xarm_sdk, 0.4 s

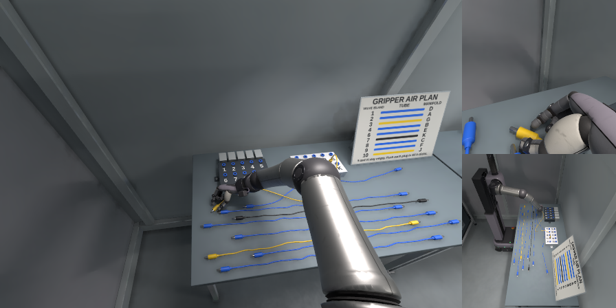R 501 8 15, -48 52 -71, 73 68 0, 9, tips 13 24 105, 13 55 106, 5 36 62, -8 34 55. Base. Camera 132 -10 679, 69 -7 -72, -11 -99 0
arm.set_servo_cartesian([501.3, 7.8, 15.0, 179.8, -44.8, 133.0])
arm.set_gripper_position(92)
arm.move_thumb(12.8, 24.1, 104.5)
arm.move_index(12.6, 54.6, 105.6)
arm.move_middle(4.9, 36.2, 61.8)
arm.move_ring(-8.3, 33.7, 55.4)
base.move(0.0, 0.0, 0.0)

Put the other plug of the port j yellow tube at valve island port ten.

arm.set_servo_cartesian([501.9, 9.6, 8.9, 179.9, -44.8, 133.1])
arm.set_gripper_position(95)
arm.move_thumb(12.6, 23.3, 104.1)
arm.move_index(12.8, 54.2, 105.6)
arm.move_middle(4.7, 36.2, 62.0)
arm.move_ring(-8.3, 33.7, 55.2)
base.move(0.0, -0.1, 0.0)
